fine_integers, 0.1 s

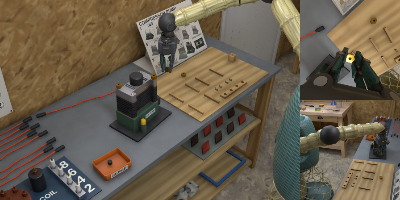R 784 -209 159, 0 -1 -100, -95 -31 0, 22. Camera 92 1217 1197, 38 -69 -62, -88 -48 -1
78371,-20932,15924,25332,-18484,81,2157

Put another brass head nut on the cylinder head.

78346,-16208,19876,27831,-14537,-40,0
